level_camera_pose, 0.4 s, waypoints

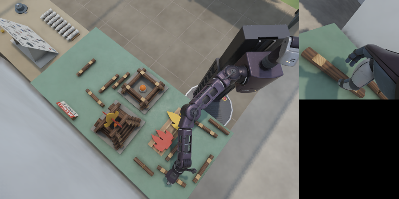R 139 1160 -106, 0 100 0, -55 0 -84, 41, tips 13 12 104, 20 66 105, 5 65 105, -9 34 55, -18 33 49. Base. Camera 1225, 0 95 31, 100 0 0
R535790224500600500445500416041t500500500i500500500m500500500r500500500l500500500 B500500500

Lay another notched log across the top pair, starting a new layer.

R535797224500600500445500416029t500507500i500498500m500497500l500499500
